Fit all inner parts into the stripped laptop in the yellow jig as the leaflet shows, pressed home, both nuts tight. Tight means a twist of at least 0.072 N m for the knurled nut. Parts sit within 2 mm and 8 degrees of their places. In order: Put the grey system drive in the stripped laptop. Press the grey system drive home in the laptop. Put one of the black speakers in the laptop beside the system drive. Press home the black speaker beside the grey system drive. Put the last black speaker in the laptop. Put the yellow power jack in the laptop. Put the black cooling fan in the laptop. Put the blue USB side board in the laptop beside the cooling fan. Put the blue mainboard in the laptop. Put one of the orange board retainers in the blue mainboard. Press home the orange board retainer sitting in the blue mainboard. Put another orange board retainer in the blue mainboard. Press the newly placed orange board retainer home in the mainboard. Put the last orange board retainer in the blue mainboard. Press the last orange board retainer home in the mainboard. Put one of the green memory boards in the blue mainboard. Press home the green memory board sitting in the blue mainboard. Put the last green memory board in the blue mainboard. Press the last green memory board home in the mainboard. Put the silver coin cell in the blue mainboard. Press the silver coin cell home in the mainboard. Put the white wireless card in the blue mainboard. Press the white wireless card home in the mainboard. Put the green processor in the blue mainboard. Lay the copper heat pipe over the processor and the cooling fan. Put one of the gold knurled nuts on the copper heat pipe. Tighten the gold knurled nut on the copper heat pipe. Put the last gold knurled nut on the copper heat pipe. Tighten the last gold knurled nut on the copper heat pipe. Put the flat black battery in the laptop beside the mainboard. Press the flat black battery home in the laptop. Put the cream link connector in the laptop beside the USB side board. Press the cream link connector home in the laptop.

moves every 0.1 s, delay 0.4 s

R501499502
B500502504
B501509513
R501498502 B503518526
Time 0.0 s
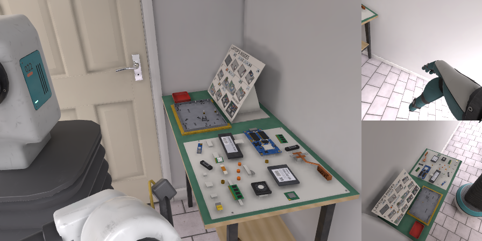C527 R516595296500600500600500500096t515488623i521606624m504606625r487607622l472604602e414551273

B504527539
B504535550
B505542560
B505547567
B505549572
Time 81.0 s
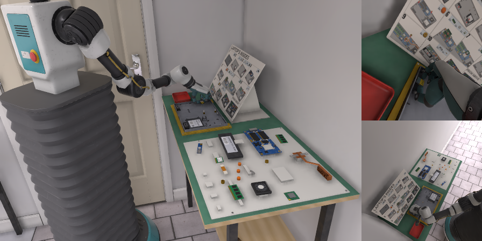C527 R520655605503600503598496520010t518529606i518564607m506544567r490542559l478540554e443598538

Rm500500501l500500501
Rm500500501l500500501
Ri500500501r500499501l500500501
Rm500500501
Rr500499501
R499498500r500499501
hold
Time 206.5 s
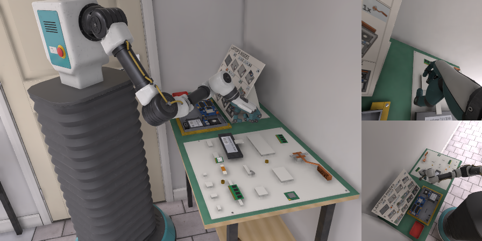C527 R568645520501600500598499482022t517521606i517573608m506544574r490540566l478539560e482594471

R527505486500493499500
R517511491500495499500
R507512497
R502509500
R499504501
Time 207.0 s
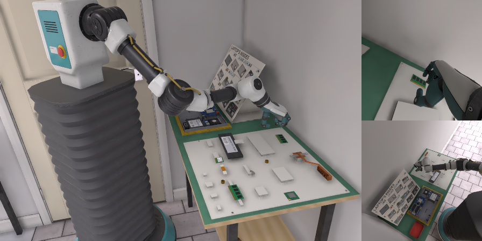C527 R593645508503600500600497502022t517521606i517573608m506544574r490540566l478539560e494586475

hold
hold
hold
hold
hold
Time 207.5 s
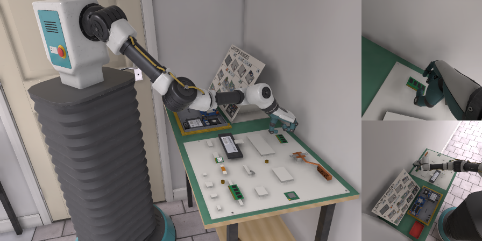C527 R596650507503600501600497505022t517521606i517573608m506544574r490540566l478539560e494588479

hold
hold
hold
R498498500
hold
R499497500
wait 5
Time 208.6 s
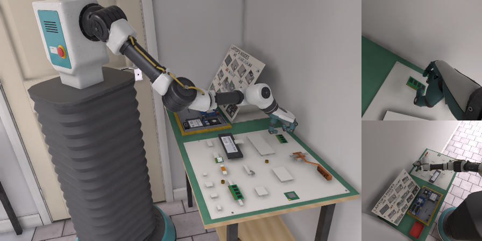C527 R596650506503600501600497505022t517521606i517573608m506544574r490540566l478539560e494588478

R498504500
R498510500
R498514501
R498513501499500499500
R498511501
R498508501
hold
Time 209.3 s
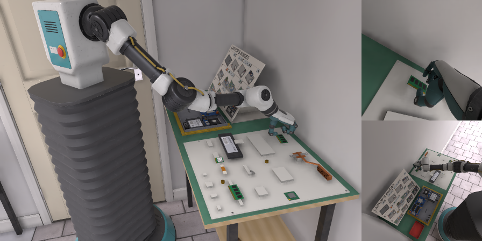C527 R596654506503600501600497505022t517521606i517573608m506544574r490540566l478539560e494589481

hold
R499501500
hold
Rt501504501i500495500
hold
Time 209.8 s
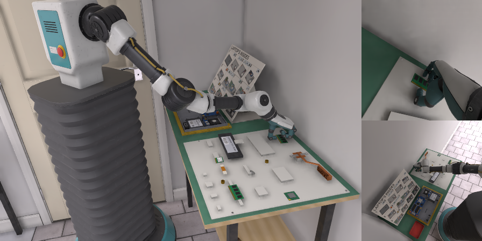C527 R596657507504600500600496505022t516521606i517573608m506544574r490540566l478539560e494590484

Ri501495500
Rt501503500i501495500
Ri500495500
Rt500498501i500495500
Rt500500501i500499499
Rt500502500i500498499m500500497r500500497l501500498
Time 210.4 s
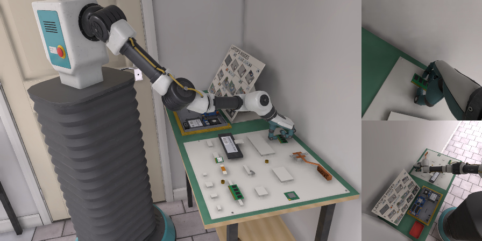C527 R596657507504600500600496505016t517524606i518567608m506544574r490540566l478539560e494590484

hold
Rt500503500i500496499m500500497l501500497
Rt500503499m500500497r500500497l500500497
Ri501496498m500500497
Rm500500497r499500497l500501498
hold
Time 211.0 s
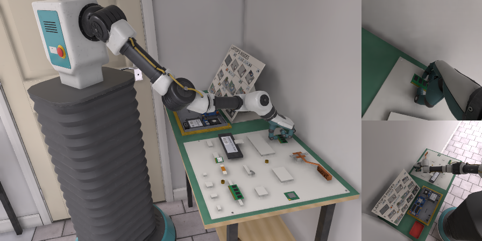C527 R596657507504600500600496505015t517525606i517566608m507544571r491540563l479539557e494590484

hold
Rt500501499m500500498r500501499l500501499
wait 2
R498494500
R498486500
R496473502
R489467506500499501500
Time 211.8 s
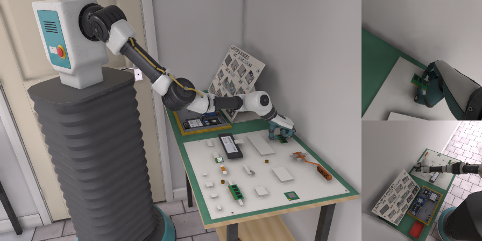C527 R596657507504600500600496505015t517526606i518566608m507544566r490541559l478541554e494590484

R475472515500498501500
R462481523500497501500
R454491529500497502500
R454496530500497502500
R459499526500497502500
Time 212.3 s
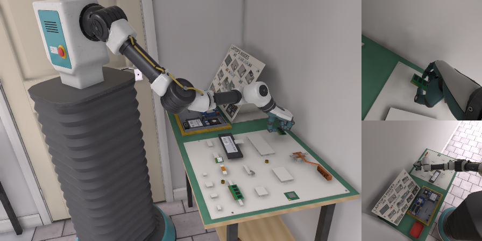C527 R591646509503600500600497507015t517525606i518566608m507544566r490541559l478541554e492587473

R467500522
R478499515501498501500
R487499509
R494499504
R497499502500500501500
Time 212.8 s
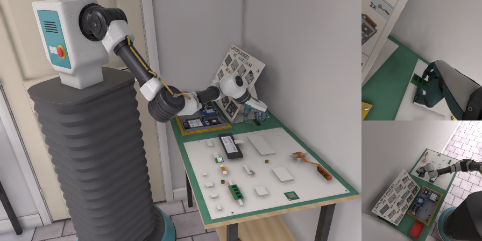C527 R569644522501600500599499511015t517525606i518566608m507544566r490541559l478541554e482591466

R499499501
hold
B499501500
B494506500
B485515499
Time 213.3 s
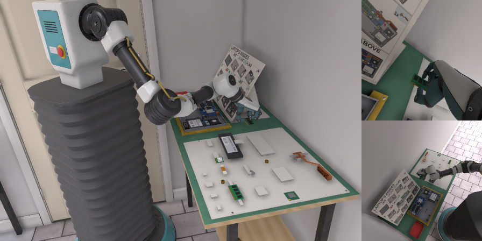C527 R565644524500600500599500512015t517525606i518566608m507544566r490541559l478541554e481592466

B477523498
B474526498
B477523499
B486514499
hold
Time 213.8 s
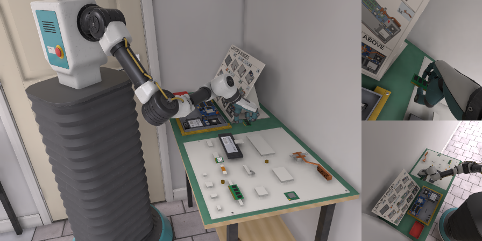C527 R558645524500600500599500512015t517525606i518566608m507544566r490541559l478541554e473592465

hold
hold
hold
hold
hold
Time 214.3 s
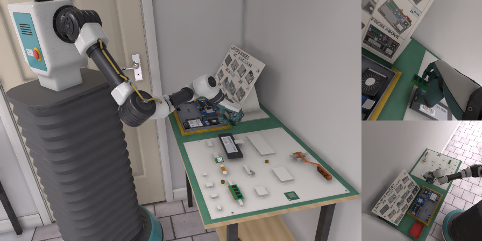C527 R548644522500600500599500512015t517525606i518566608m507544566r490541559l478541554e463593465

hold
hold
hold
hold
hold
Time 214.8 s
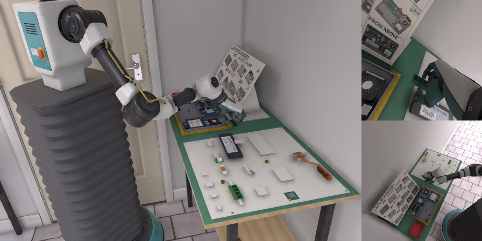C527 R548644522500600500599500512015t517525606i518566608m507544566r490541559l478541554e463592464

hold
hold
hold
hold
hold
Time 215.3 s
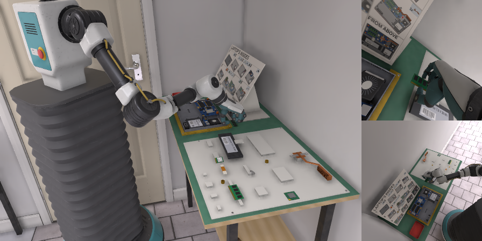C527 R548644522500600500599500512015t517525606i518566608m507544566r490541559l478541554e463592464

hold
R499499501
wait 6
R498499508
R496499518
R492498534500499499500
R488498549500499498500
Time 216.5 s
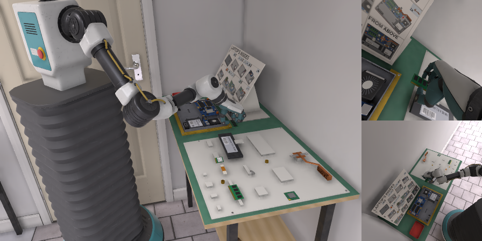C527 R548644522500600500599500512015t517525606i518566608m507544566r490541559l478541554e463592464

R486498560500499498500
R484498568501498498500
R483499571501498498500
R484499569500498498500
R484498568501498498500
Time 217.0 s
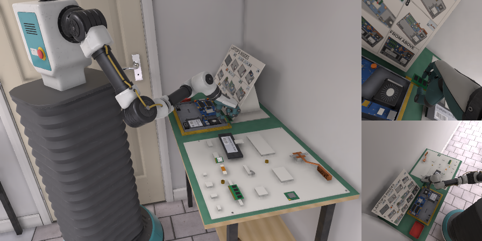C527 R543644541502600501599498513015t517525606i518566608m507544566r490541559l478541554e457604485

R484498567501499498500
R485498562501499498500
R486499554
R489506539501499499500
R493512526501499499500
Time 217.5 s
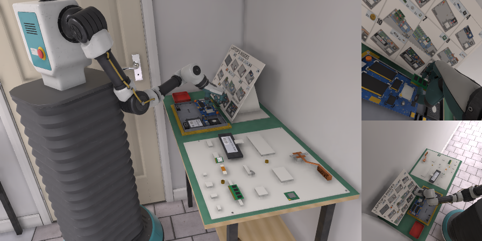C527 R534644578505600502599495516015t517525606i518566608m507544566r490541559l478541554e446607521

R496513512
R498511503
R499506499
hold
hold
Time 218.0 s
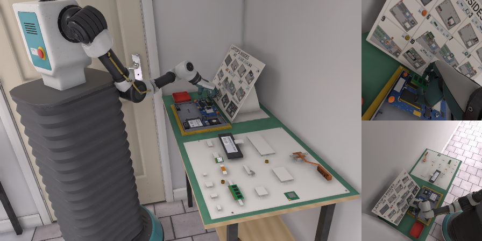C527 R529649598507600503598493518015t517525606i518566608m507544566r490541559l478541554e443602536

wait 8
R498499499
R498500499501499500500
R498502499
hold
R499500500
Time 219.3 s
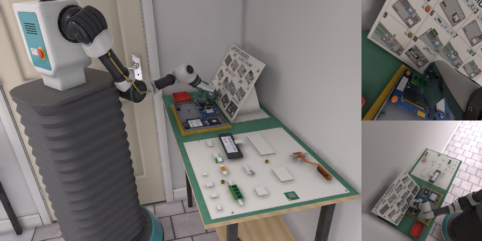C527 R529651597507600503598493518015t517525606i518566608m507544566r490541559l478541554e443602536

Rt499502499i500497499
Rt500501500i500499500
Rt500499500i500501500
Rt500496501i500503500
Rt500495501i500504500
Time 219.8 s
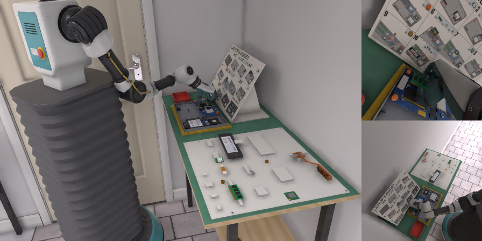C527 R528652597506600504598493519015t517526606i518566608m507544566r490541559l478541554e443603535

Rt500498500i500504500m500500503r500500502l500500502
Rm500499505
Rm500500506l500500503
Ri499501500m500500505r500500502
Rr500500502
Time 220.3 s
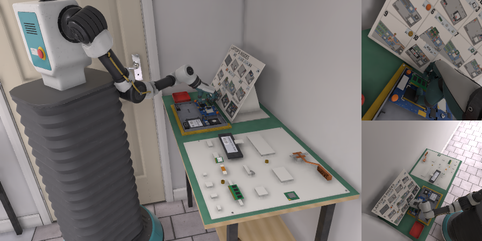C527 R528652597506600504598493519020t517522607i517570608m507544566r490541559l478541554e443603535

Rm500500502r500500502l500500501
Rr500500502l500500501
Rr500500502
Rr500500502
Rl501499501
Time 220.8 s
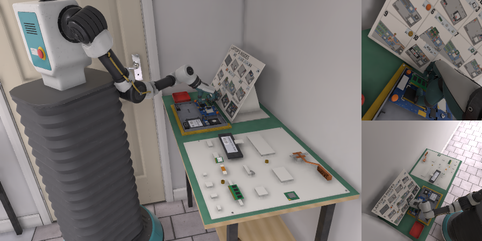C527 R528652597506600504598493519020t517522607i517572608m507544574r490541563l478541557e443603535

Rr500499501
Rr500499501
Rl500499501
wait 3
Rl501500500
hold
hold
R498496500
R498494500
R499493500
R499494500t500506500i501494500
R499496499498500503500t500507500i500497500
R499498498497500506500t500503499i501497499m500500498r500501498l500500499
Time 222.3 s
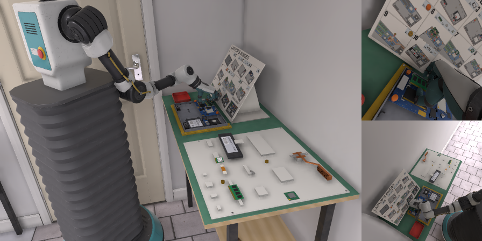C527 R528651597506600504598493519020t517522607i517572608m507544574r490540566l479539559e443603535

R499498498498500505500t500507500i500495500m500500501r500501500l500500501
Rt500506500m500500501l500500501
Ri500495500r500500501l500500501
Rt501500500i501495500
R499500500t500499500
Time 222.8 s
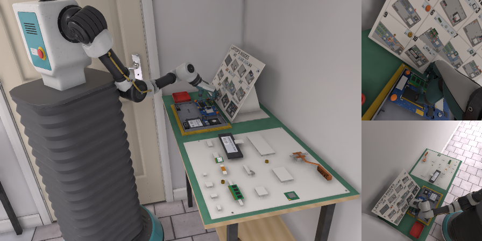C527 R528650597501600502598498519013t517528606i517568607m507544573r490540565l479539559e445601536

R499503500t500500499
R499504500t500498499
R499505500t500502499i500496499m500500498r500500498l500500498
R499506500t500501500i500499499m499500500r500499500l500500499
R498508499t500503499i500498499m500500498r500500498l500500498
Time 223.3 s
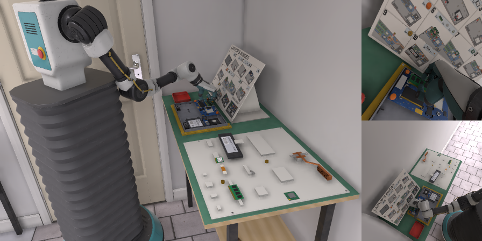C527 R528651596500600501598500519005t518532607i518560608m507544574r490541566l479539560e445601536

R496511499i500499500m500500497r500500497l501500497
R496514498
R496518498m500500497r500500497
R495521498m500500497r500500497l500501498
R494523498
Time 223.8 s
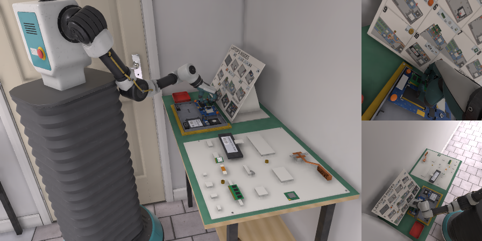C527 R529653597502600502598498519001t518535604i519558606m506544572r490540564l479539558e446601536

R494524498t500499503m500500497r500501498
R494524498
hold
hold
hold
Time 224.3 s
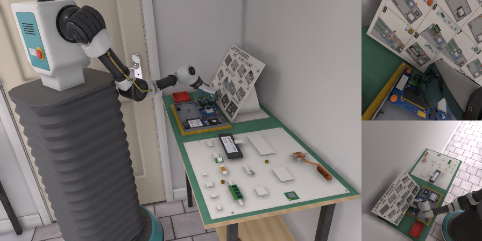C527 R529653597503600503598496518000t517537602i519557604m507544568r490540560l479540555e446601536

R493515498r499501499l500501499
R493506497t500497504i499501504m500500502r500500501l500500501
R493491497t500495504i499504504m500500505r500500502
R494477493498499502500t500490504i499509504m500500504r500497504l500500503
R500471482499497500500t499487502i498515501r500499506l501499505
R505477468500495500500t499489502m500500504l501498503
